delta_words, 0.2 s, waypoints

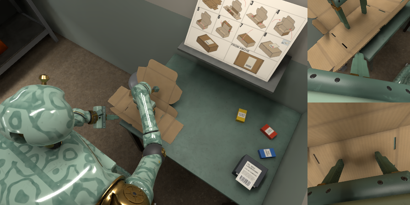R -125 1027 476, 0 100 0, 82 0 -58, 80. L -286 1009 434, 71 66 26, 0 37 -93, 0. Base. Camera 1669, -7 89 45, 100 8 0

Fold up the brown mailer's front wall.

R left 2 down 10 near 1 cw 1 tipleft 1 close 1 L right 19 up 16 away 18 tipnear 1 cw 3 tipright 1 B500500500
